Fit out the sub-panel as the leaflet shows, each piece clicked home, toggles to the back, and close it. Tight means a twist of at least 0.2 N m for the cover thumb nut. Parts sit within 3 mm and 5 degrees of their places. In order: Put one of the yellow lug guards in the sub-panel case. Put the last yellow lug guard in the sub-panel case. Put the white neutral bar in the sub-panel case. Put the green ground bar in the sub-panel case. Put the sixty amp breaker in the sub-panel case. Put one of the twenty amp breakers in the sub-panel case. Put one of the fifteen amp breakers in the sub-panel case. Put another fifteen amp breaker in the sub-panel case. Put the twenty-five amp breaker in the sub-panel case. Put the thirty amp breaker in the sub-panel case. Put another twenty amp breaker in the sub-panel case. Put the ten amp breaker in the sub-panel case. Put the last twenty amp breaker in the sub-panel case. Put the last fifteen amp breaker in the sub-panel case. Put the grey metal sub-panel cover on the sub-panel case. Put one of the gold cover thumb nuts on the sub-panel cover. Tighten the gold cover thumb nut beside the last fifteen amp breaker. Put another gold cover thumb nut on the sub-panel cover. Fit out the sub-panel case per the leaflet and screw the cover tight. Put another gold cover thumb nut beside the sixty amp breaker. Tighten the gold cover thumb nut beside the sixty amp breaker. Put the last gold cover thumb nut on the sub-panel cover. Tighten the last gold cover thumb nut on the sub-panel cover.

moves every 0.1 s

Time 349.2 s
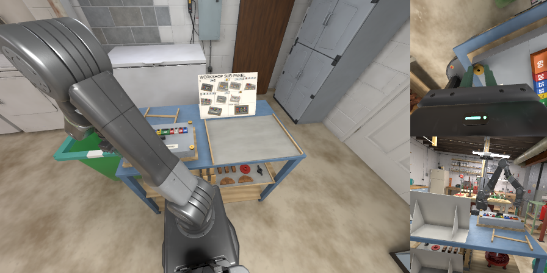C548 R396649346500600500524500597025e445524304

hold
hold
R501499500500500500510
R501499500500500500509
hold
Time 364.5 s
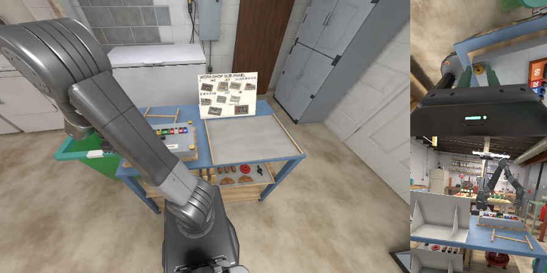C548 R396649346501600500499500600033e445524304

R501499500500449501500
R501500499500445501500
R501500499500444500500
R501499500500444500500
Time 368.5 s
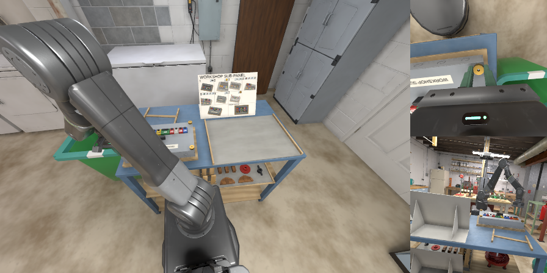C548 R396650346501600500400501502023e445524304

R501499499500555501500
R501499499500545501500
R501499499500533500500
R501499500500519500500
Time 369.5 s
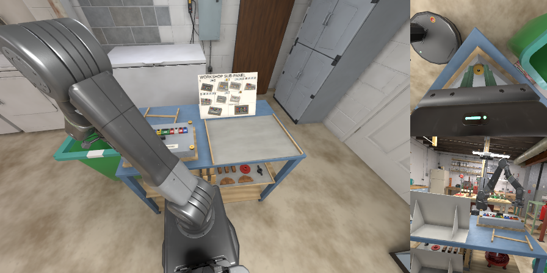C548 R396650346500600500419500559029e445524304

hold
hold
hold
R501500499
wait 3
R501492500
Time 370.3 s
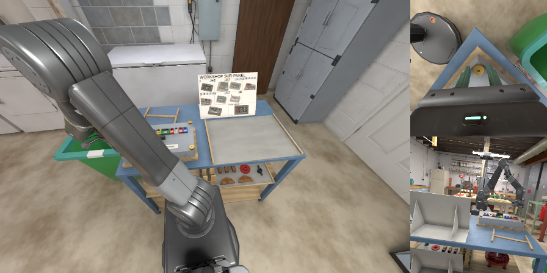C548 R396650346500600500420500560038e445524304

R501484500
R502472498
R502462495
R503456484
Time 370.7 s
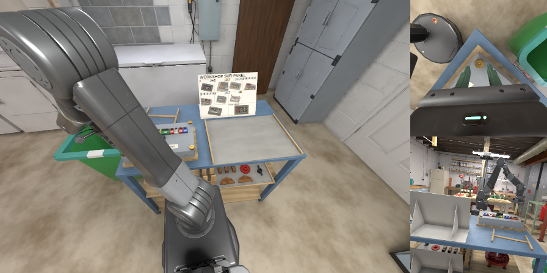C548 R397638345500600500420500560038e452520301

R504456474
R504461473
R503468478
R502481488500500500500
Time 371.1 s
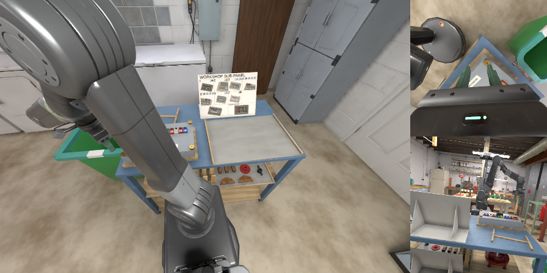C548 R398621335500600500420500560038e464515292

R502492496
R501498500
hold
hold
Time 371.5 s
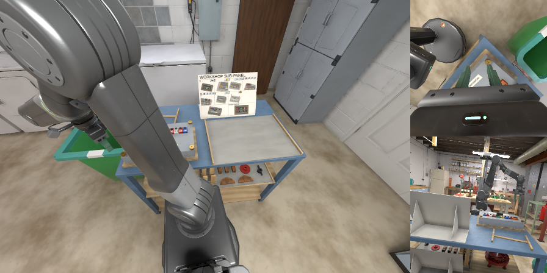C548 R398619333500600500420500560038e466514291

R501499500
hold
hold
hold
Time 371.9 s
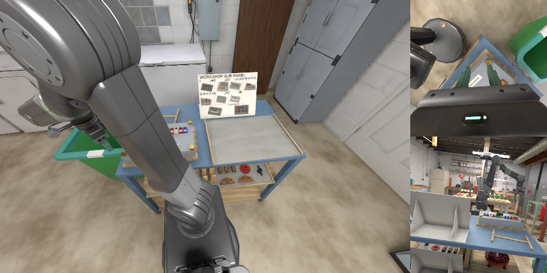C548 R398619333500600500420500560038e466514291

hold
hold
hold
hold
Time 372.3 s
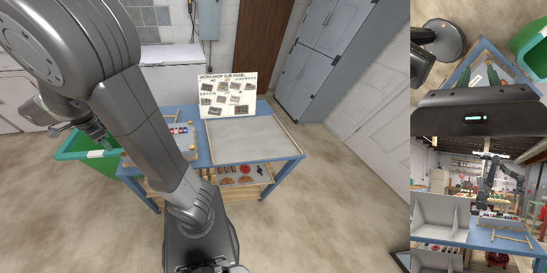C548 R398619333500600500420500560038e466514291

done
